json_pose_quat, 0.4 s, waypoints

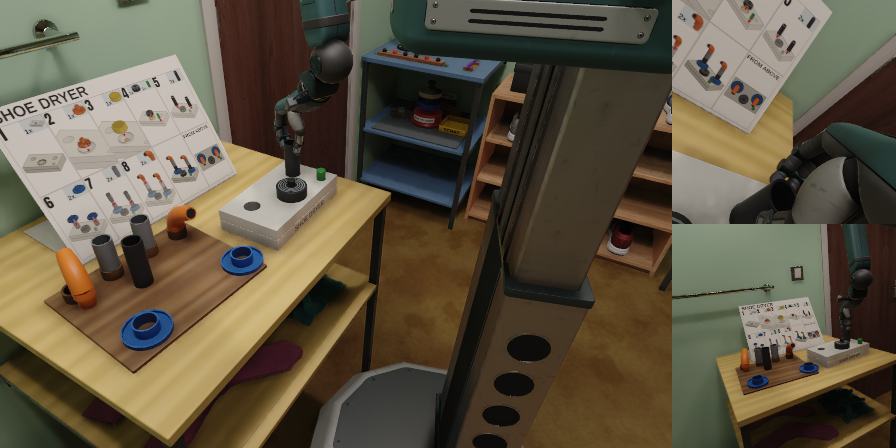R 377 -235 124, 1 0 -100, 77 -63 1, 25, tips 16 27 124, 23 67 125, 6 68 125. Base. Camera 104 637 577, 15 -79 -59, -98 -20 2
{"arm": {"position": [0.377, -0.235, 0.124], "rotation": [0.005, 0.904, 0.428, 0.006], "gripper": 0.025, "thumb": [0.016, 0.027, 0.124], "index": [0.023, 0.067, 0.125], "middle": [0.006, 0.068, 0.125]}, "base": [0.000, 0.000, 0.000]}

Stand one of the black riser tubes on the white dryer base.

{"arm": {"position": [0.376, -0.235, 0.104], "gripper": 0.010, "thumb": [0.019, 0.057, 0.113], "index": [0.021, 0.050, 0.120], "middle": [0.006, 0.054, 0.120]}}
